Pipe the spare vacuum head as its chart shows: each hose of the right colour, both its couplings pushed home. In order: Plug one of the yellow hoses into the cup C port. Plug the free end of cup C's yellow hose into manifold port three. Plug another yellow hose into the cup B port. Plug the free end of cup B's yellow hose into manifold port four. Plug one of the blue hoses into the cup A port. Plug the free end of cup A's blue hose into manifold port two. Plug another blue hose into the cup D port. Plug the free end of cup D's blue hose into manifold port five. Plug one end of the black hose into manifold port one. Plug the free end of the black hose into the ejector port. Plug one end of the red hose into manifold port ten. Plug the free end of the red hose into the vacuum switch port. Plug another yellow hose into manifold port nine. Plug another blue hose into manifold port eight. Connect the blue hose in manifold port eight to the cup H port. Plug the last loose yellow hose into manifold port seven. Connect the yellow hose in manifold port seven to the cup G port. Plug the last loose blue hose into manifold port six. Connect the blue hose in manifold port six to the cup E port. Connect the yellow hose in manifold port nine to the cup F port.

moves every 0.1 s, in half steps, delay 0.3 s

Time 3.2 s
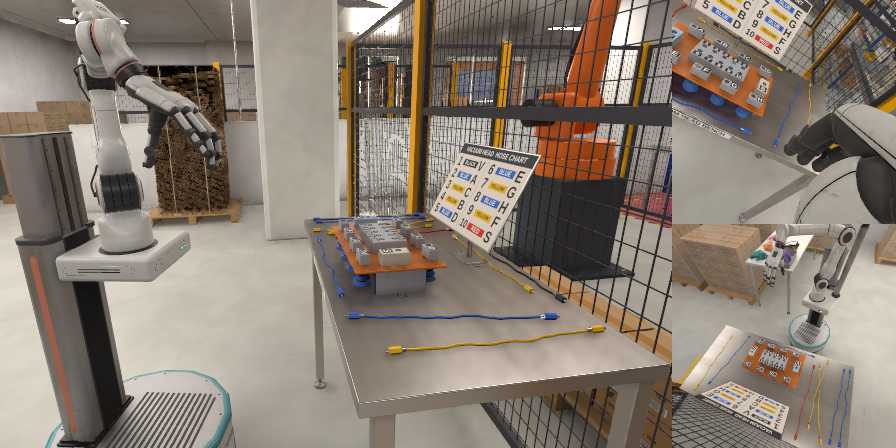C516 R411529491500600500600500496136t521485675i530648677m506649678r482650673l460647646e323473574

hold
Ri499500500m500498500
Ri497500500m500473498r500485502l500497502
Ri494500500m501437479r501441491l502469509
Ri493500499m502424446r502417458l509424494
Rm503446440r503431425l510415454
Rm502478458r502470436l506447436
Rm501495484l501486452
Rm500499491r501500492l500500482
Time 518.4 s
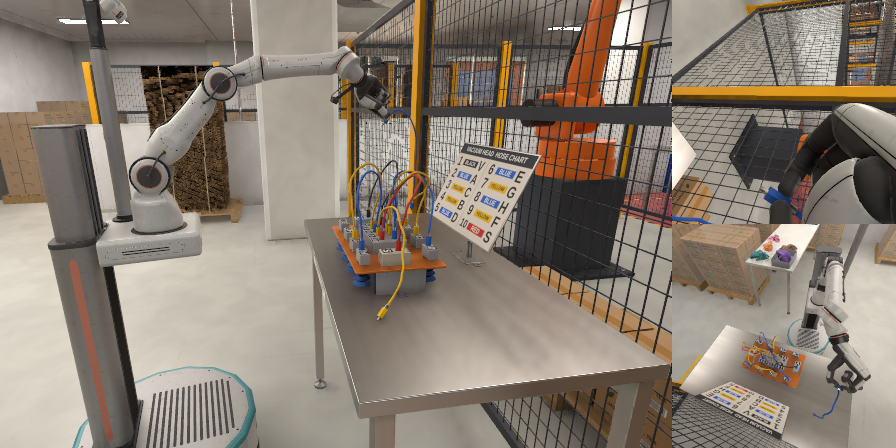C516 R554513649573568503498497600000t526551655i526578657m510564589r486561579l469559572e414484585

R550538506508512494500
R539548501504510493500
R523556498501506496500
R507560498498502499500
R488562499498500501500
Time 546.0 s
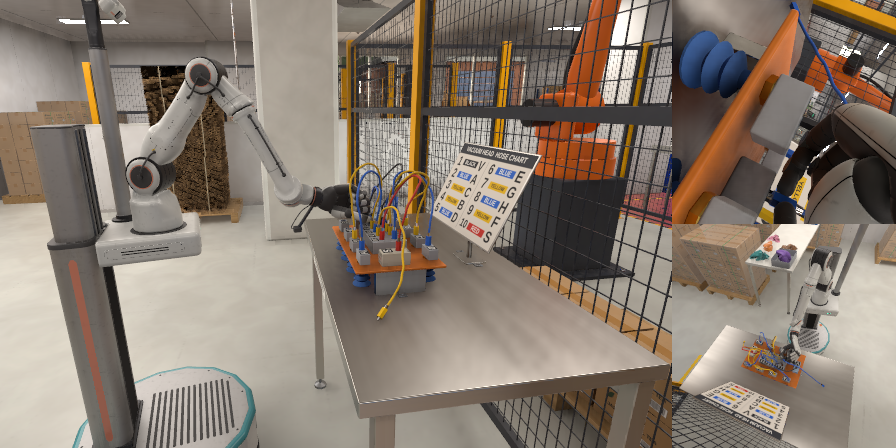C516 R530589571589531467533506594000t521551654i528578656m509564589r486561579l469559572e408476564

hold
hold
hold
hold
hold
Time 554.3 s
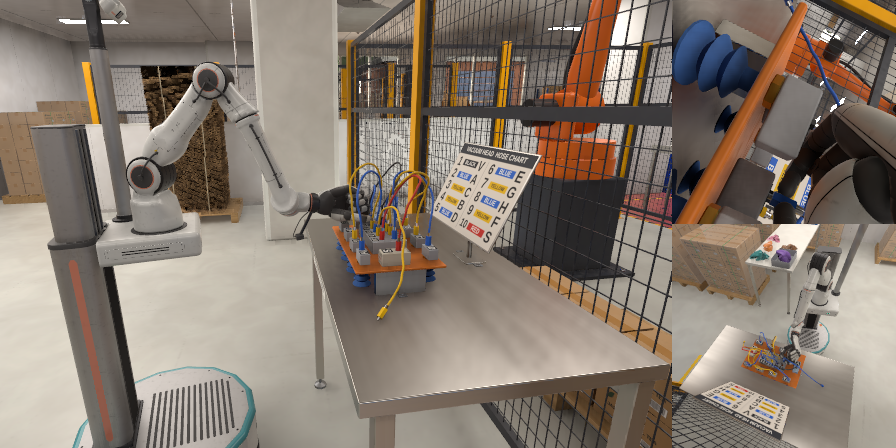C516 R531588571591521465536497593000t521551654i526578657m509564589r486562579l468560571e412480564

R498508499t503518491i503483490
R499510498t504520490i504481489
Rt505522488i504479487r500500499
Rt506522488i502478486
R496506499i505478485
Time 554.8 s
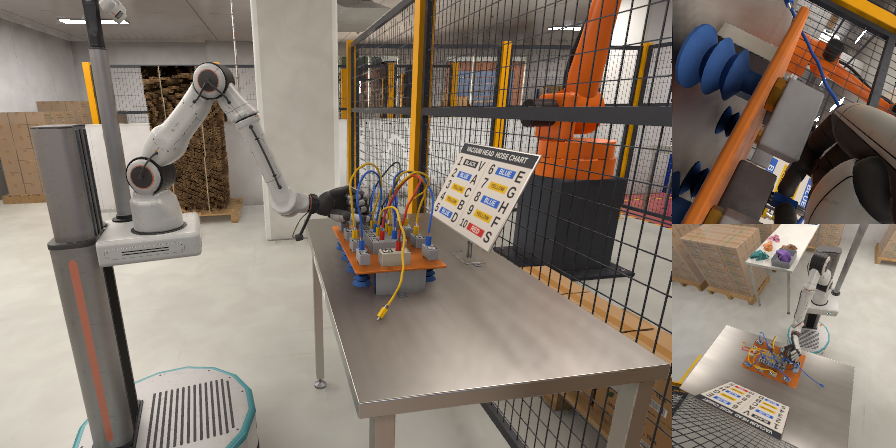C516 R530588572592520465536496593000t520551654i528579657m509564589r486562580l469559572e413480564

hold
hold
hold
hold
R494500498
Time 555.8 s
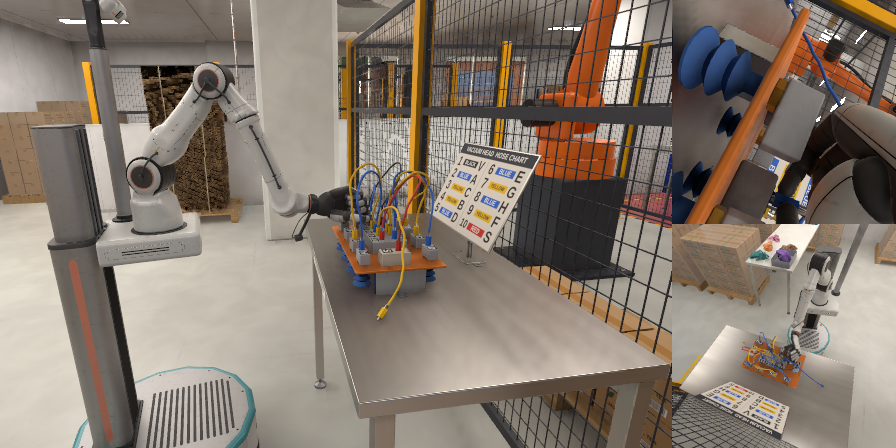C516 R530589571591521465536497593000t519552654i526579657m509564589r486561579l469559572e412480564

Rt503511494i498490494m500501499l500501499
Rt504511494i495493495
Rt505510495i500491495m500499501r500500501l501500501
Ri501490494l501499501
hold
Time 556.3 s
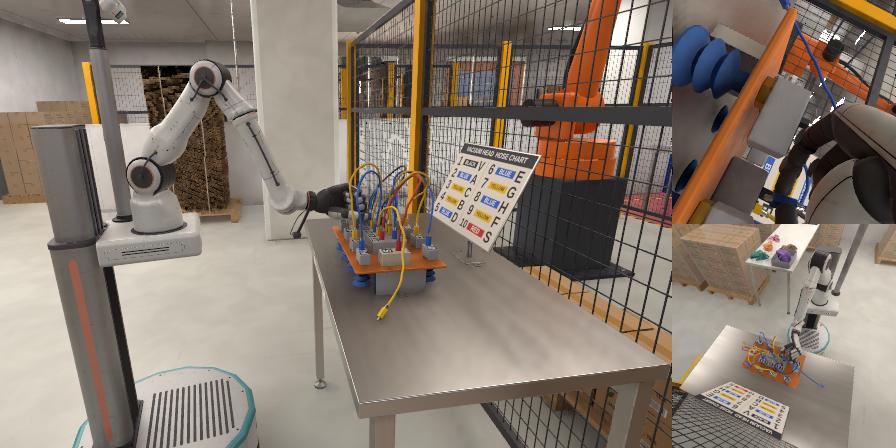C516 R529586571591521465536497593000t520551654i528578657m509565587r485562578l468560571e410478564

hold
hold
hold
hold
hold
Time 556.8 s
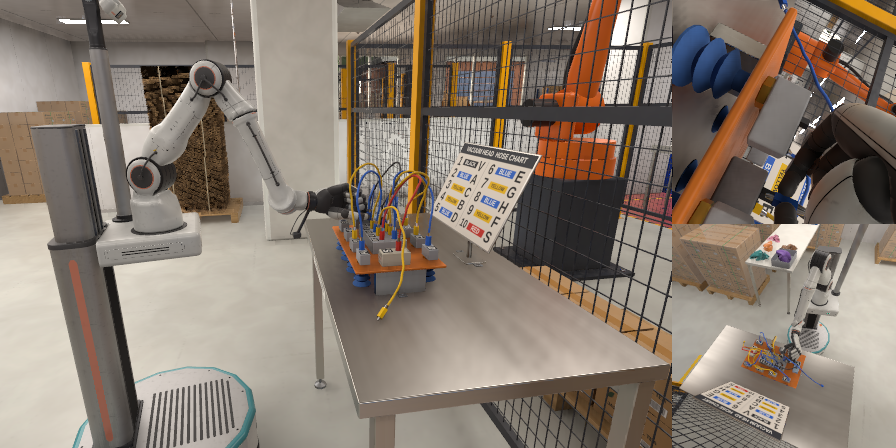C516 R529586571591521465536497593000t521551654i526578657m509564588r485562579l468559572e410478564

R498496499514504494500
R498496499526506489500
R498498499521504494500t503512495i502488494m500500501
Rt503514494i503486492l501500501
R498496499501500498500t503513494i503487492l501500500
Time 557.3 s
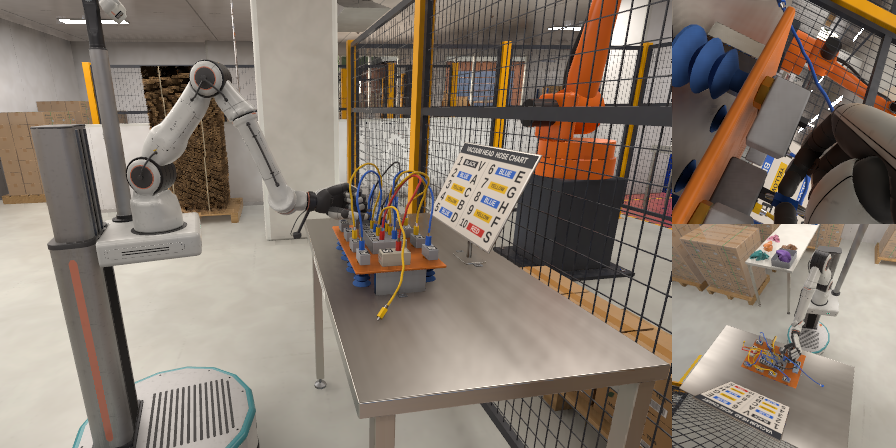C516 R529586571591521465538489592000t521551654i526578657m509564588r485562579l468559572e412480564

R496498501499500498500t503510495i502489494
hold
R498498499
hold
hold
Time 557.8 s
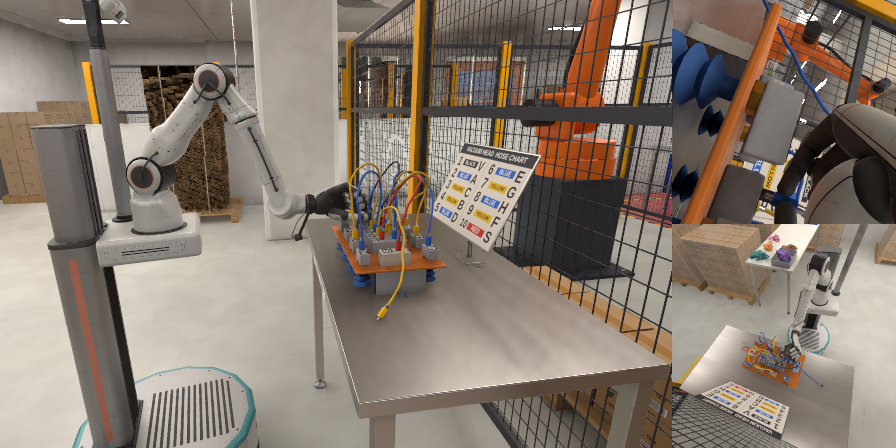C516 R528586571591521465538483591000t521551654i526578657m509564589r485562579l469559572e413480564

R498486499
R498474499
R498468499t503511495i502488493
R498472499
R498482499t503514494i503486492
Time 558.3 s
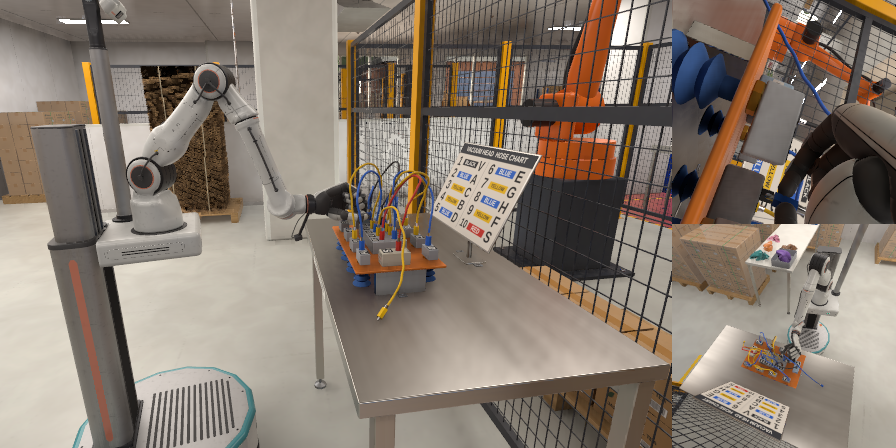C516 R529584571591521465538483591000t520551654i526578657m509564589r485562579l469559572e411479564

Rt504516492i504484490
Rt504518491i504482489
Rt503516492i499486491
Rt504512494i494492496m500501499r500500499
Rt505510495
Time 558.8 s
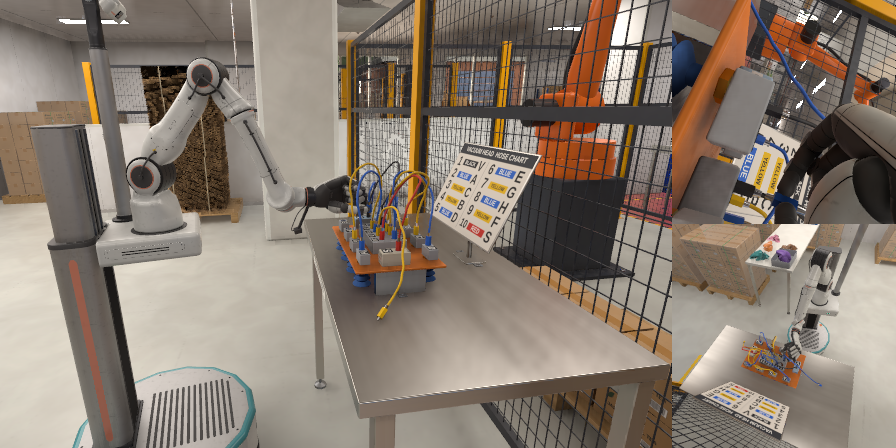C516 R529580571591521465538483591000t521551654i534576656m509564589r485562579l469559572e408477564

Ri501490494
Rm500499500
hold
hold
hold
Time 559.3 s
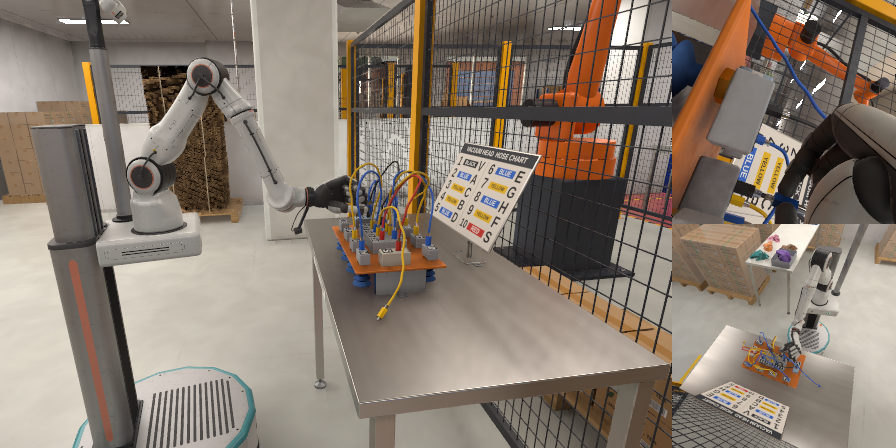C516 R529580571591521465538483591000t520551654i526578658m509565588r486562579l469559571e408477564

hold
hold
hold
hold
hold
R498482499
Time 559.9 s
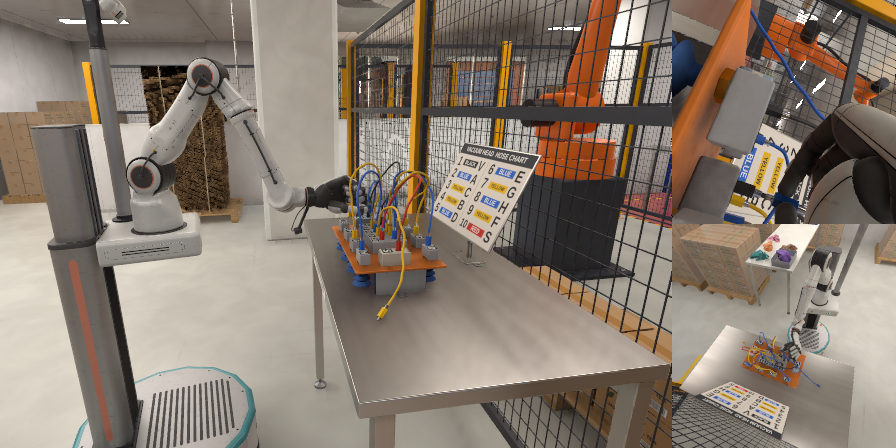C516 R529580571591521465538483591000t520551654i526578658m509564588r486562579l469559571e408477564

R496466501500498500500
R491458502499490502500t503511495i502488493m500500501r500500501
R486458504496480505500t504514494i503486491l500500501
R478452510494472507500t504516493i504484490
R472446517491468508500t504518491i504482488
R469444522489466509500t504520490i500481488r500500499l501500500
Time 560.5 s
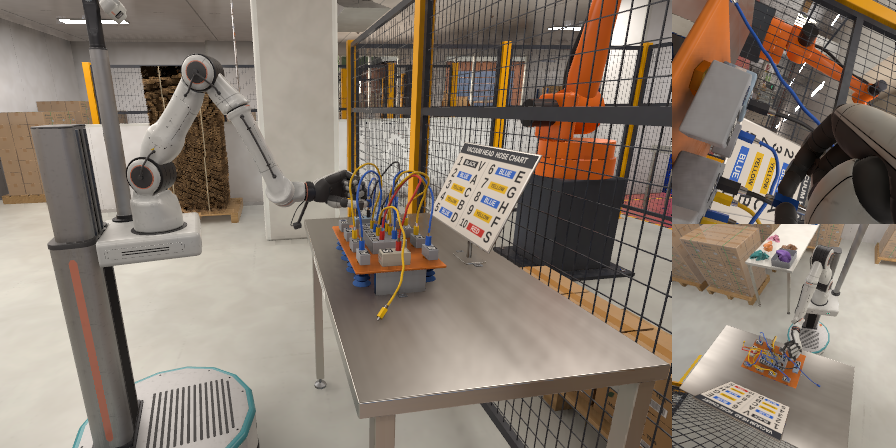C516 R528575572592521468536484592000t520551654i526578658m509564588r486562579l469559571e404474564

R470446525489468509500t506523488
R471448527488470511500i502479486
R472448531486472511500t507522488i504478484
R472448533486474511500t508522488
R472448533486474511500
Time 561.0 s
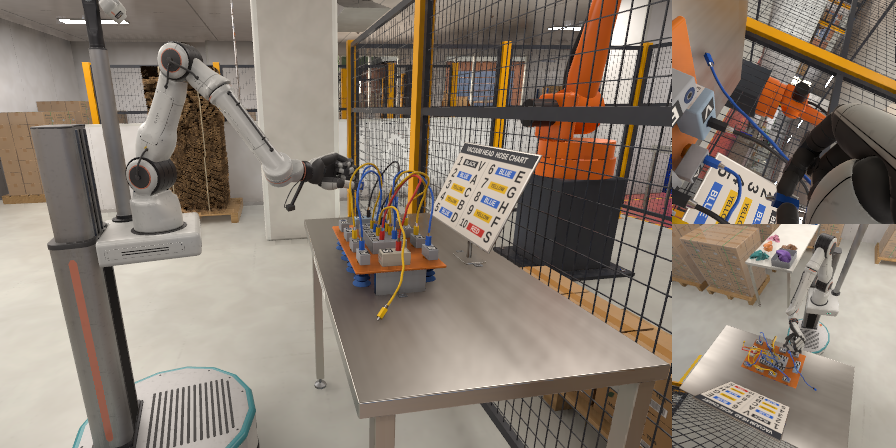C516 R521560579596526496506495600000t518552654i526578658m509564589r486561579l469559572e386465562

R472450533487476509500
R470450537487476509500
R470450539486478511500
R470448539486480511500
R471452542486480511500
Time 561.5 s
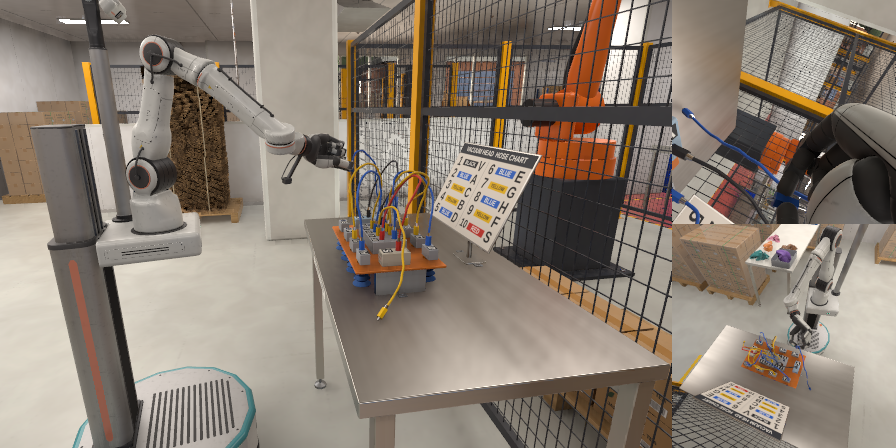C516 R513547589593535514483508598000t519552654i527578658m509564589r486561579l469559572e375461564

R471454542486482511500
R471454544486484511500
R468454545489484509500
R470454545489486509500
R472456546489486509500
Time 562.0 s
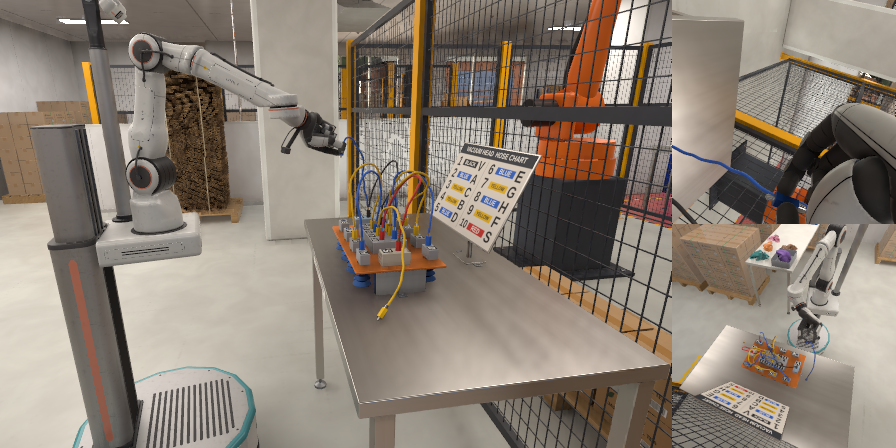C516 R505535601585546524464518592000t519552654i527578658m509564589r486561579l469559572e367460567

R473456548491488510500
R477458552492490512500
R484458554492494512500
R495458555495496511500t508521489
R511462555497500510500
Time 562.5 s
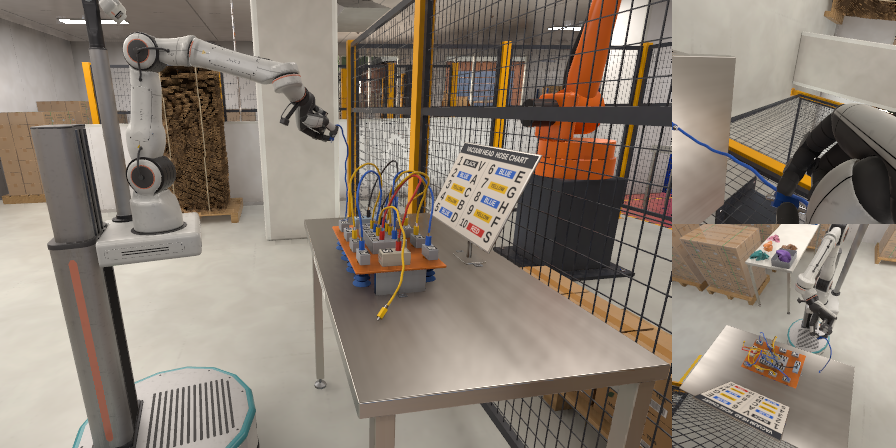C516 R497524614578556529452524584000t519552654i527578658m509564589r486561579l469559572e363459568

R527468552500506508500
R541474545502510509500
R549478539504512507500
R556482535507514504500
R558486531508516502500
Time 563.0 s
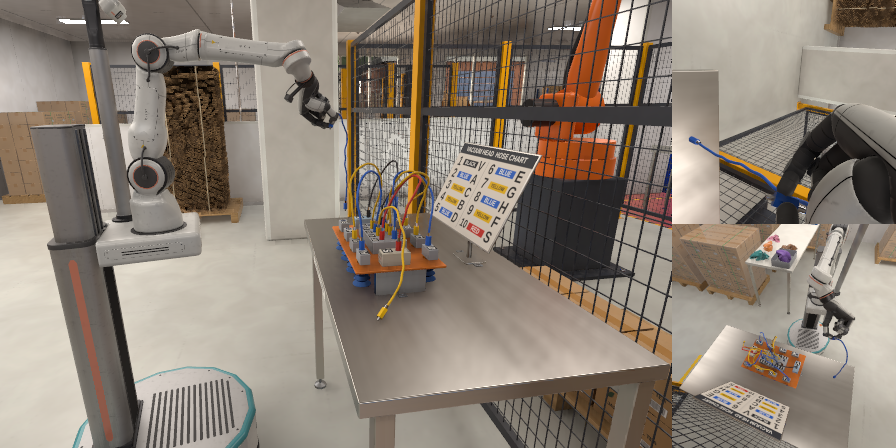C516 R499515628572565525450523584000t519552654i527578658m509564589r486561579l469559572e372461571

R559488527508518502500
R561488526508518500500
R562492524509516498500
R562492522509516498500
R561494520509516498500
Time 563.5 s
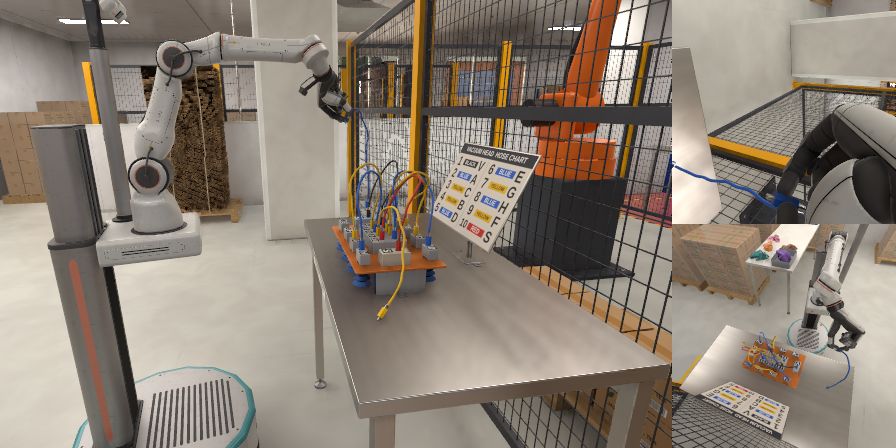C516 R515511637570569517462516591000t519552654i527578658m509564589r486561579l469559572e387465575

R561496518511518499500
R563498518511518497500
R563500518509518496500
R564502517509518496500
R564504515512518495500
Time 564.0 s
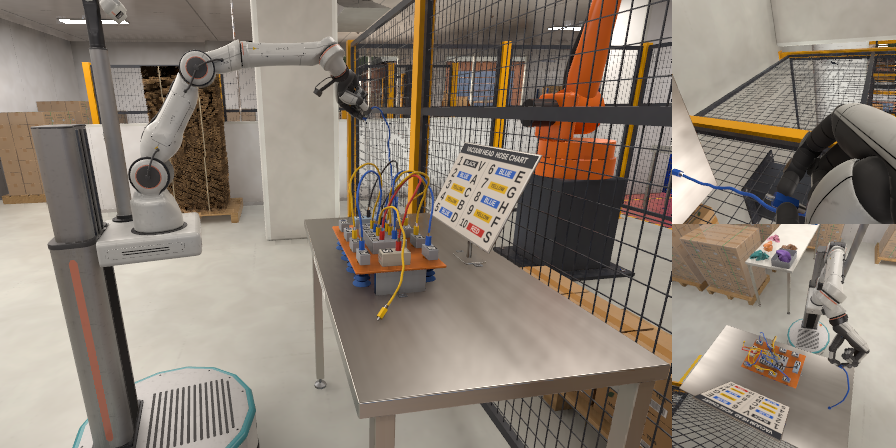C516 R533511643571570510477509597000t519552654i527578658m509564589r486561579l469559572e400472580

R563504514512518493500
R563506514512518493500
R563510514512518493500
R563516512512518493500
R562520510510516493500
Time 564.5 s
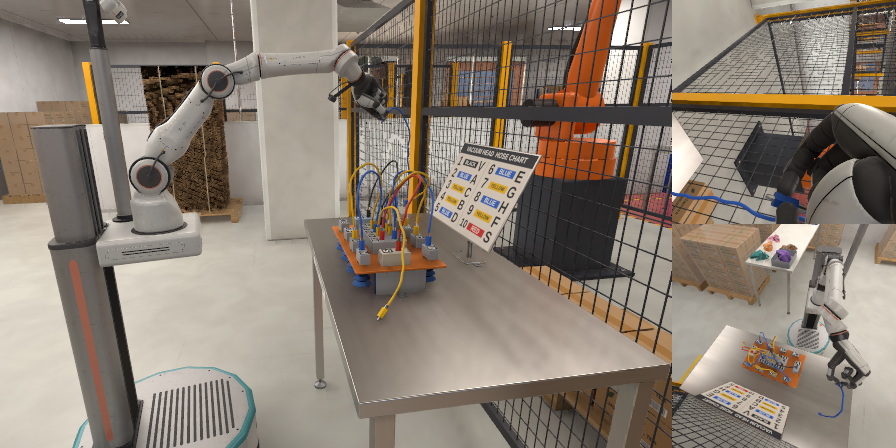C516 R551512648573568504494500600000t519552654i527578658m509564589r486561579l469559572e413482584

R558526507510516493500
R551538504509514492500
R539550503506510493500t508522490
R523558500501504496500
R505560497498502499500
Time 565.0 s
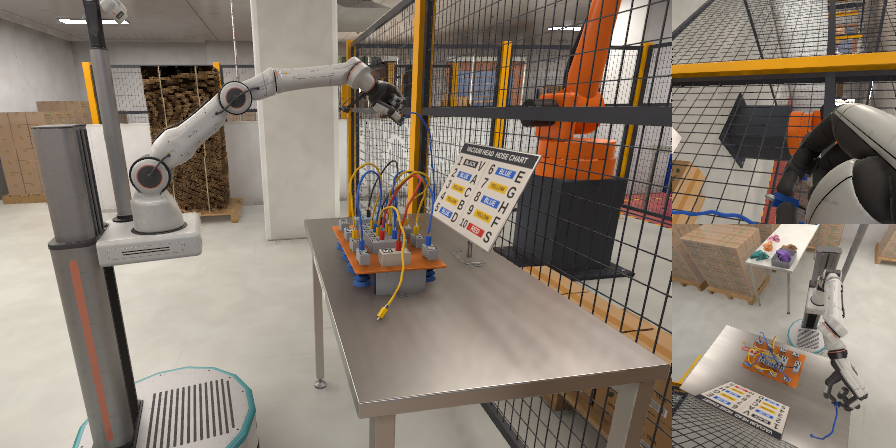C516 R567519651575567499510491599000t519552654i527578658m509564589r486561579l469559572e423494588

R485558500498500501500t508520490i504479485
R470554504498498506500t508516493i503483488m500500499
R456544508500498508500t508518491i504481486
R449540512499500510500t508521490i505479485
R444532513501500511500t507523488i505478484
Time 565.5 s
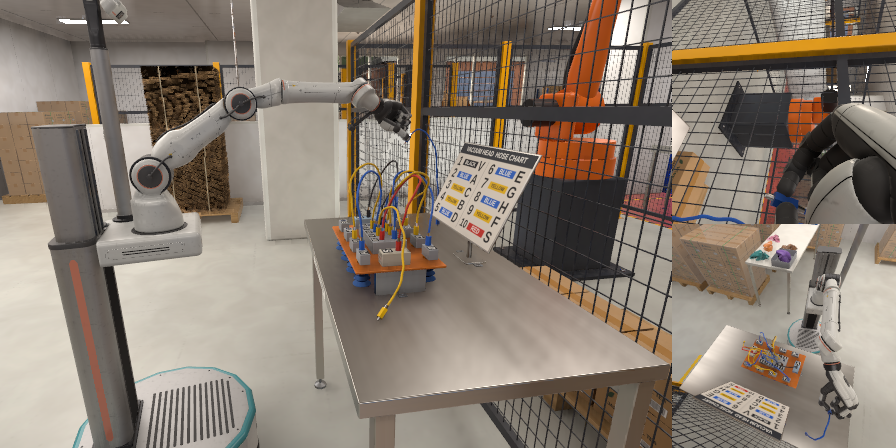C516 R570535652574567497513491599000t520551654i526578658m509564589r486561579l469559572e422493589

R442528512501500511500m500500501
R442526512503500511500
R444524515503498511500
R465514506
R487504500499500504500
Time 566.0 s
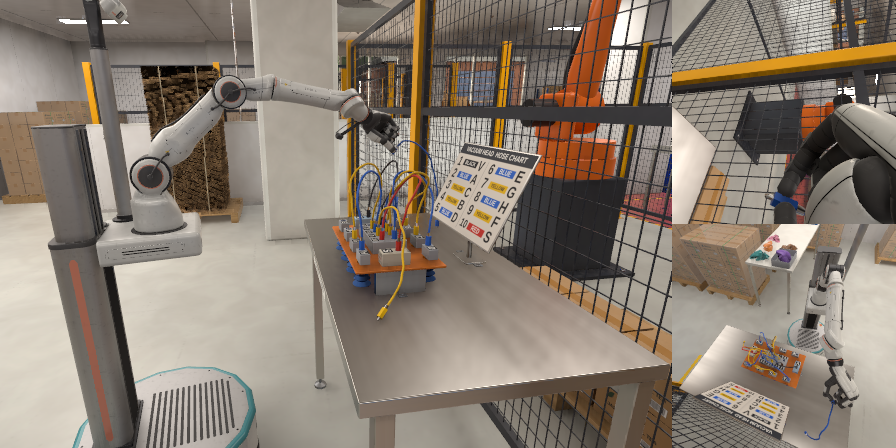C516 R555546656568573497513491599000t521551654i526578657m509564589r486561579l469559572e413484589

hold
Rt506519491i504482487m500500499
Rt505514494i503485490m500501498r499501498l500501499
Rt505510496i503489493
R499496496r500500499
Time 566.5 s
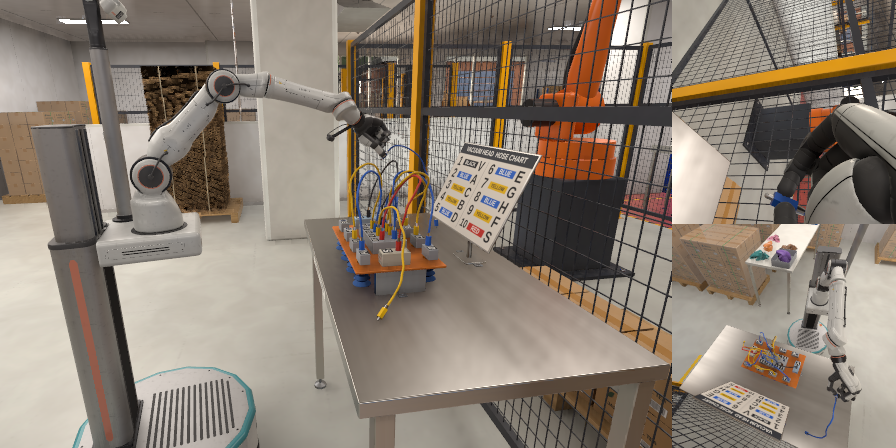C516 R549549658565576498513491599000t521551654i526578657m509564589r486561579l469559572e411482589

R499496496i499490493m500500501l501499501
hold
hold
hold
hold
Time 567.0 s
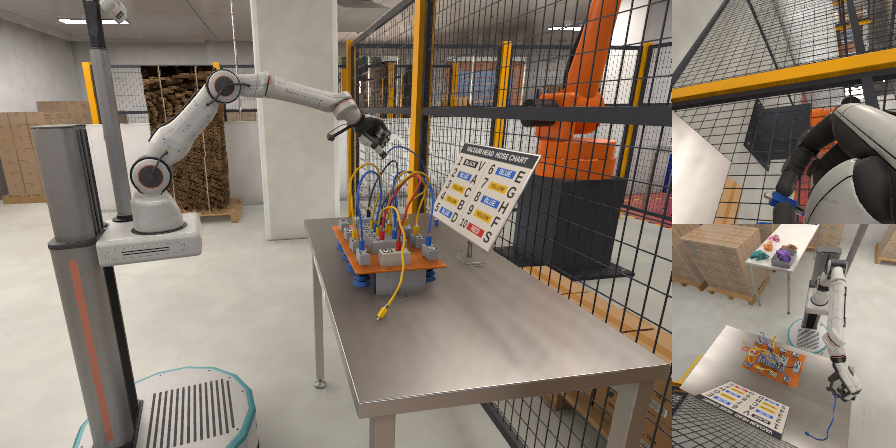C516 R549549657565576498513491599000t522551655i528578657m509565587r486562578l468560571e411482589

R474508505503500505500
R449518512504500509500
R437524515503500511500t503512495i503488493m500499501r500500501
R439524516503500511500t503514493i503486491
R442528514502500513500t503516492i503484490
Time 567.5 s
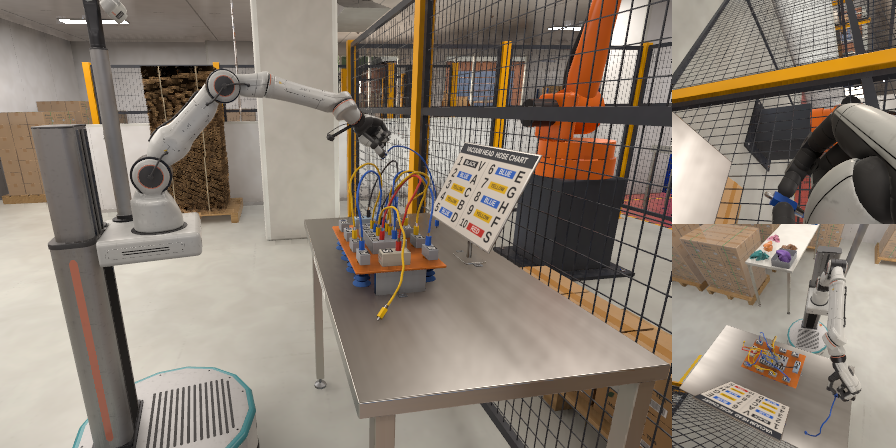C516 R546550658563578499514490599000t522550655i526578657m509565588r486562578l468559572e409480588

R442528512502500513500t503518491i503482488
R442530512504500516500t504520490i504480487
R446530513504500516500t504522488i504478485
R449534512503500518500
R449538512503498518500
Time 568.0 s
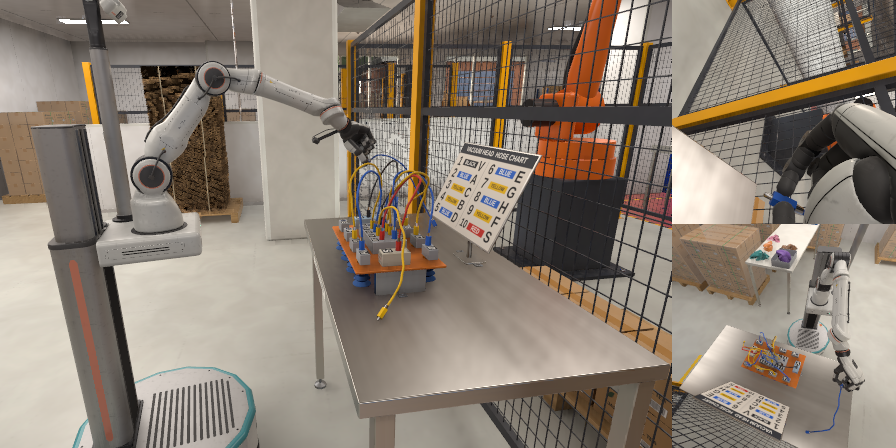C516 R529558663554584501515489598000t522551655i527578657m509564589r486562579l468559572e402475588

R451540511501498519500
R455542512501500519500t504521490i504479486
R455544510502500521500t504518491i504481487m500501499r499500499
R458546509502500521500t503514493i503485490m500501498r499501498l500501499
R460548509502500521500t502512495i501487492
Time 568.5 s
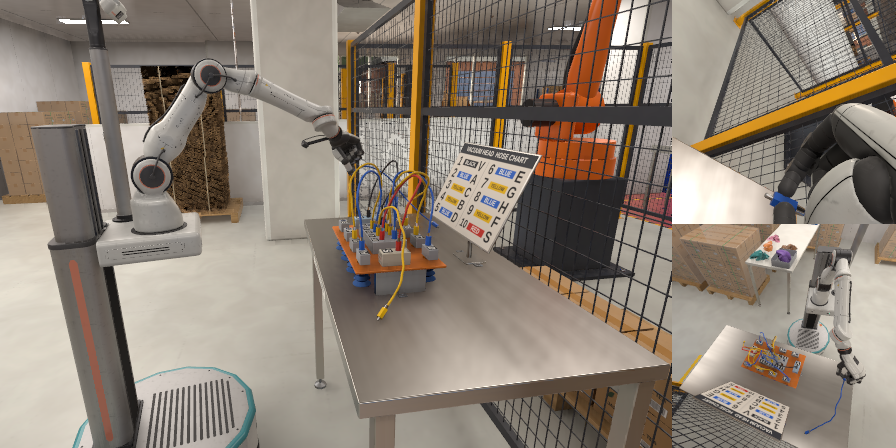C516 R515569667540592503517489598000t522551654i526578657m509564589r486562579l468559572e401475590

R462550510502500521500t502509496i502489493r500500499
R464550508502500521500m500500501l501499501
R464550508502500523500r500499501
R467552507502502523500r500500501
R469554508502502523500
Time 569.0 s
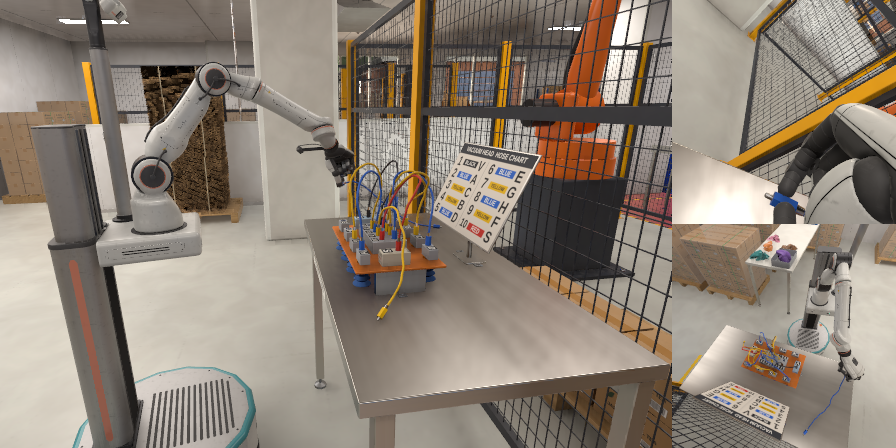C516 R503583670521598504519491598000t522551655i526578657m509565587r485562578l468560571e405478592

R471558506502502523500
R474558505501502525500
R476562503501502525500
R482560503502504523500t501511495i501488493m500499501
R487560500502504523500t501510496i501489494
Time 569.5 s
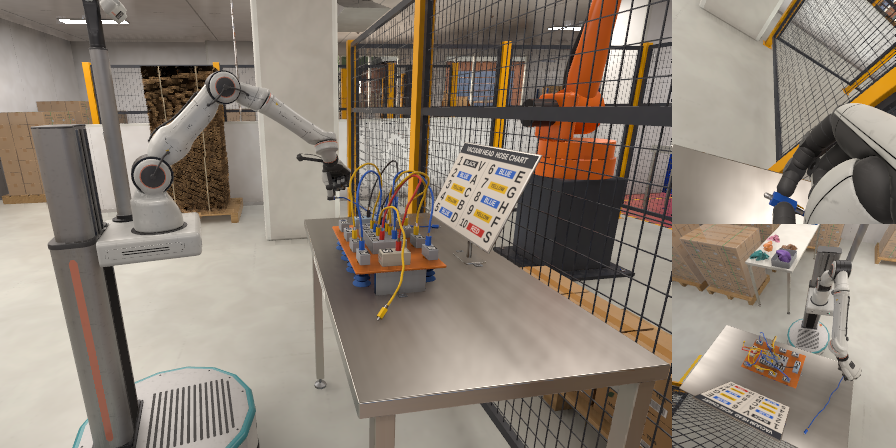C516 R493598672499600505522496597000t522551655i527578657m509565588r486561579l468559572e412486596

R492556500502504521500
R496546499502504513500i502489493
R499534498t503512494i503487491
R499524498t503515493i504484490
R499518498t502511495i503488492m500501499
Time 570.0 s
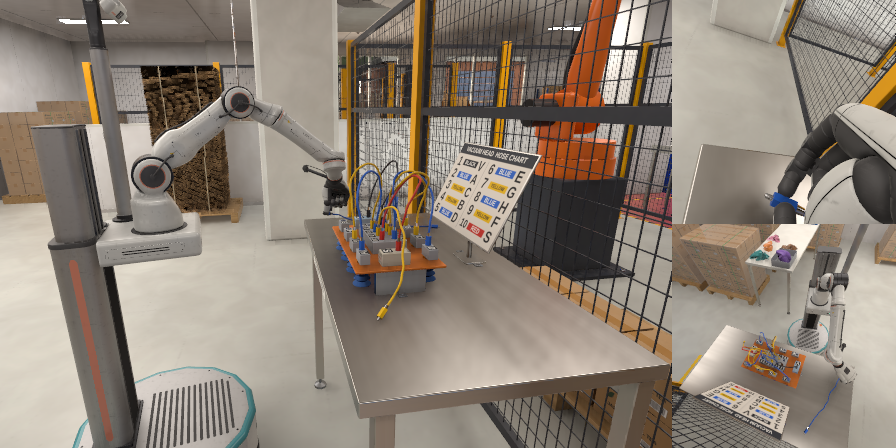C516 R488615674477597506525500597000t521551655i526578657m509564589r486561579l468559572e421498599

R499508498t501510496i499490494
Rt501510495i496492495
R499498498i499490494
hold
hold
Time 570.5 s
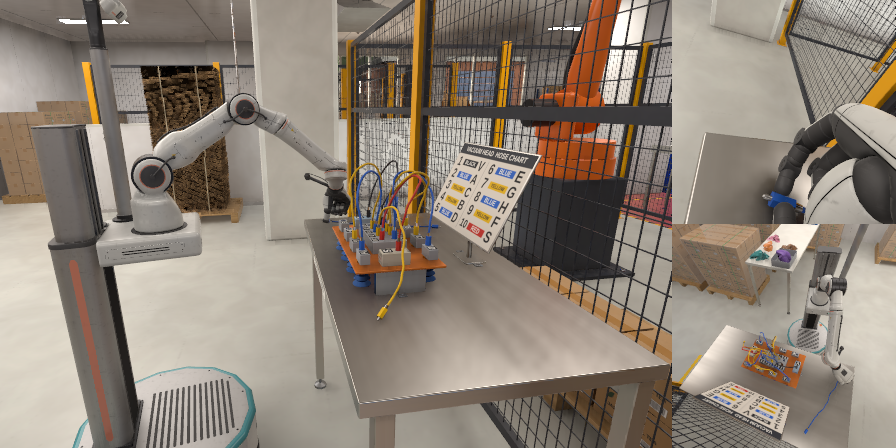C516 R488620673477597506526500597000t521551655i528578657m509565588r486561579l468559572e423500599

hold
Rt501505498i501494497
Rt500499500i500500501
Ri500501500
Rt500498500i500502500
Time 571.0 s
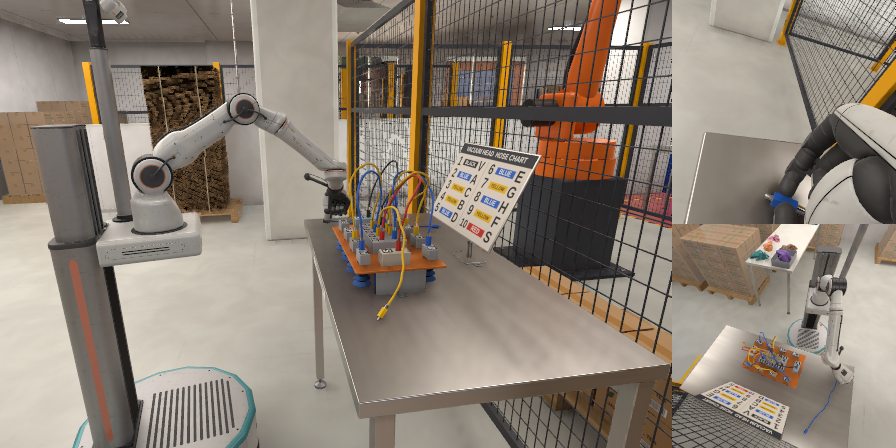C516 R488620673477597506526500597000t521551654i526578657m509565588r486561579l468559572e423500599

Rt500498500i500503499
Rt500497500i499503500
Rt502492500i499510500m500498506r500498505l501498505
Rt502490501i498512500m500499508
Rt503494500i499509499m500499508r500497509l501497508
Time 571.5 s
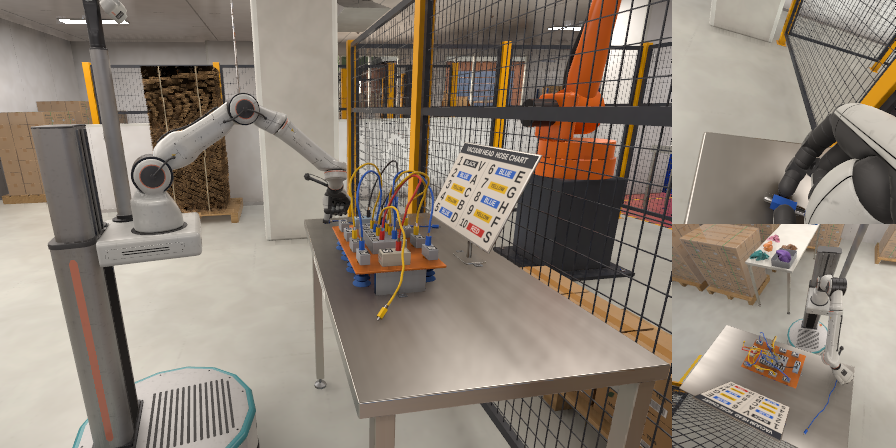C516 R488620673477597506526500597004t520548654i526582657m509565588r486561579l468559572e423500599

Rm499500509r500500506l501499505
Rm499499508r500501505l500500504
Rm500499507r500500503l501500502
Rm500500503l501500502
Rm500500502r500499502l501500502
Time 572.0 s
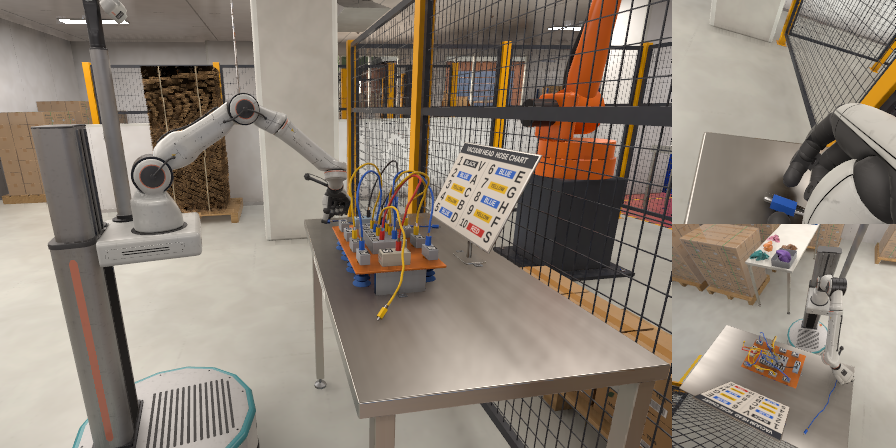C516 R488620673477597506526500597017t524540654i524593656m509562602r486559589l469556581e423500599

Rr500499502l500500502
hold
Rr500499502
hold
R501492498
R506480495
R509470492
R509468490
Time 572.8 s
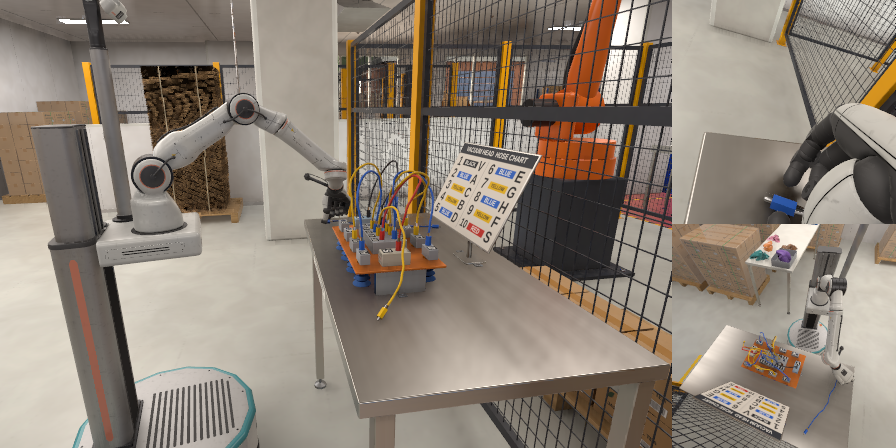C516 R488620673477597506526500597017t524540654i524593656m509562605r486557594l469556584e423499599

R512466489
R515466486
R516464480
R517466478
R513472483
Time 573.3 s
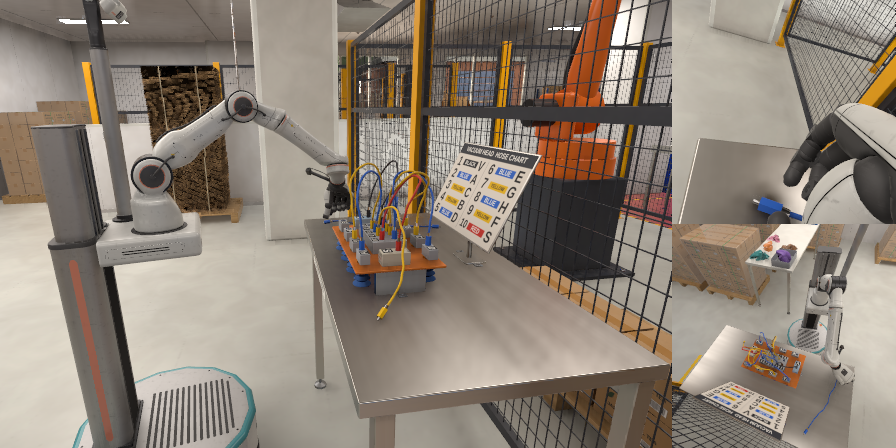C516 R491613672477597506526500596017t524540654i524593656m509562605r486557594l469556584e422497597

hold
hold
hold
R499498498
R501498498501500504500
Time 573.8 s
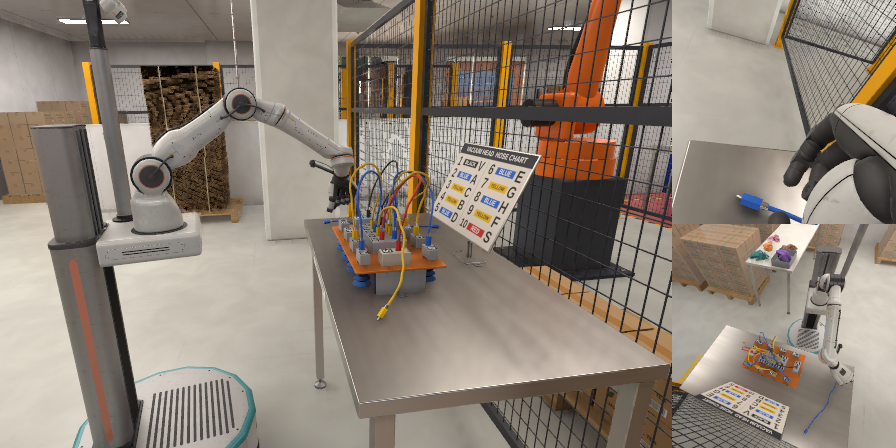C516 R494607668477597506526500597017t524540654i524593656m509562605r486557594l469556584e422496595

R503500497502500509500
R505502497504500509500
hold
hold
hold
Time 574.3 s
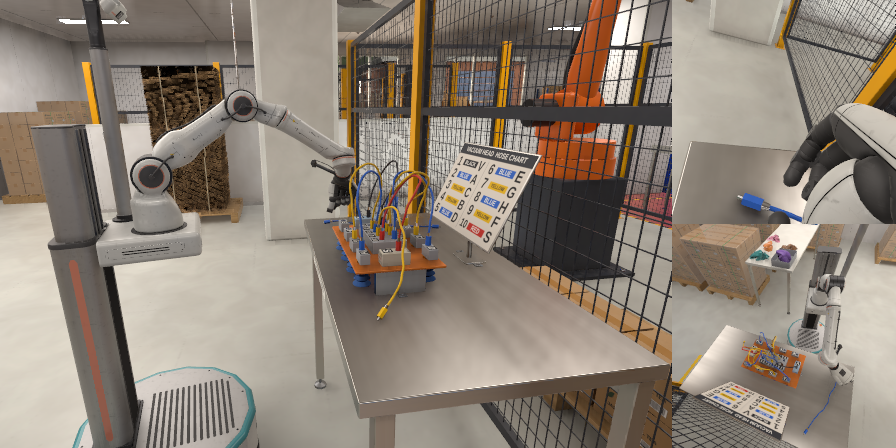C516 R495607668473596507526500597017t524540654i524593656m509562605r486557594l469556584e424499595

R493514504500494500500
R486532513500488500500
R480546517500486500500
R481544515500488500500
R483540510
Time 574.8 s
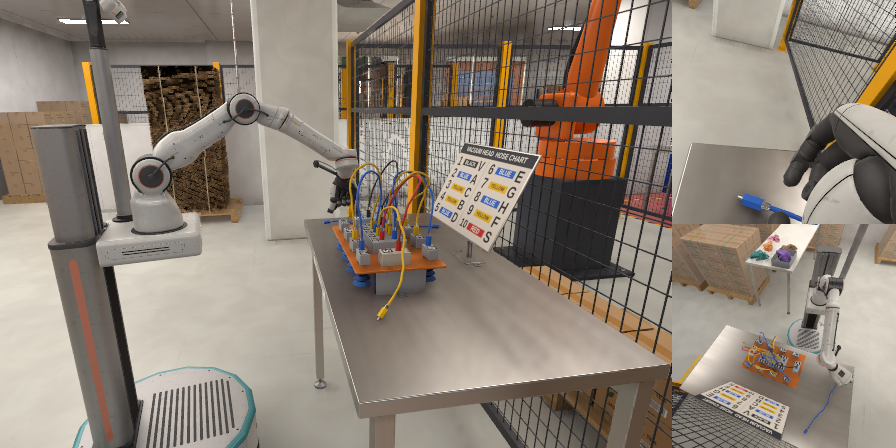C516 R494609669472596507523500597017t524540654i524593656m509562605r486557594l469556584e425502597

R488534507
R489528503
R491520502
R494510498
hold
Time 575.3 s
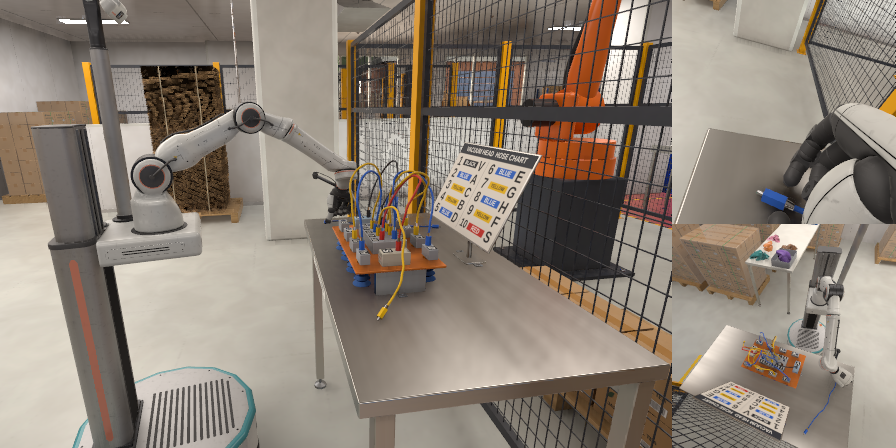C516 R490620672471596505516500599017t524540654i524593656m509562605r486557594l469556584e427507599

R497502497500498500500
hold
Rt500500501
Rt500502501i500498501
Rt500504501i500496501
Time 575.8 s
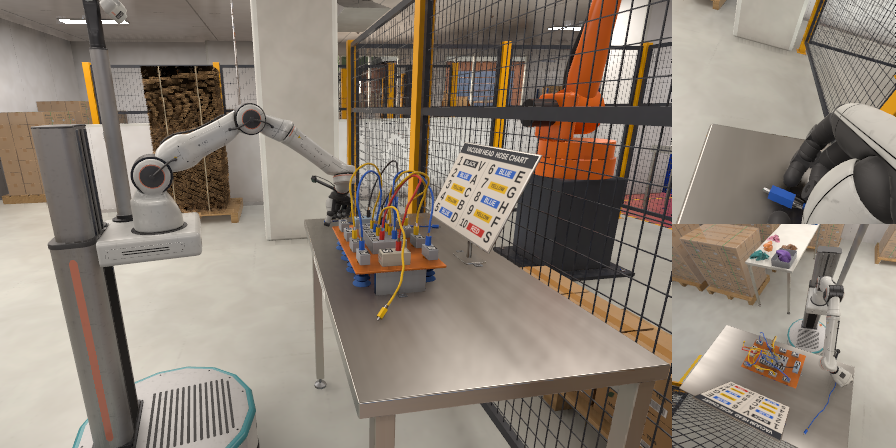C516 R489623673471596505516500599016t524540654i524593656m509562605r486557594l469556584e428508600

Rt500504500i500495500
Rt500503500i501495500
R499502498t500502500i501495500
Rt500502500i501495500
Rt500502500i500495500
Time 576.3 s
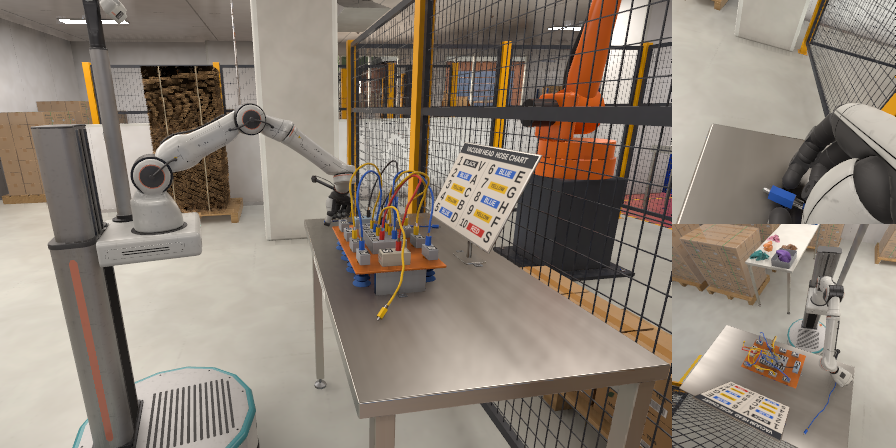C516 R489623673471596505516500599010t524544654i525589656m509562605r486557594l469556584e428508600

Rt500503500i500495500
Rt500503501i500496501
Rt500500501i500500501
Rt500500499i500499499m500500499r500500499
Rt500503498i501497497m500500496r500500496l501500497
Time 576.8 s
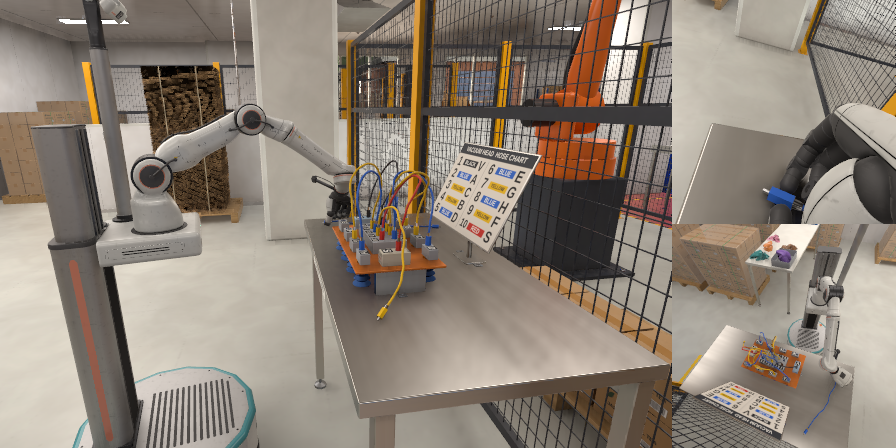C516 R489623673471596505516500599003t525547654i526582657m509562605r486557594l469556584e428508600

Rt500504498i501495497m500500495l501501496
Rm500500495r500500496
Rt500505499i500495499m500500495r500500496l501501496
Rm500500496r500500496
Rm500500496r500501496l501501497
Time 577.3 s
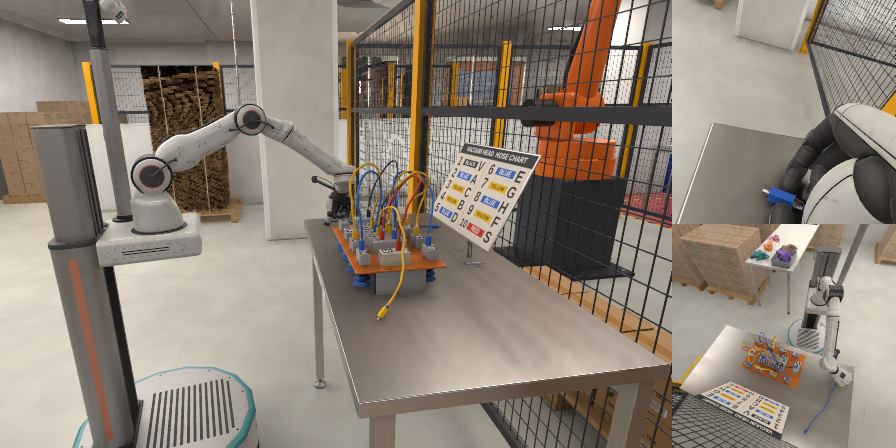C516 R489623673471596504516500599002t525548653i526581655m509562600r486557590l470557581e428508600

Rt500508498i501493497m500500496r500501496l500501497
R499494498t502515494i503486493m500501496l500501497
R499488498t503522490i504479488m500501497r499501497l500501497
R499484498t503520490i504481489m500501497r499501497
R499482498501500498500t503517493i502485492m500501496r500501497l500501497
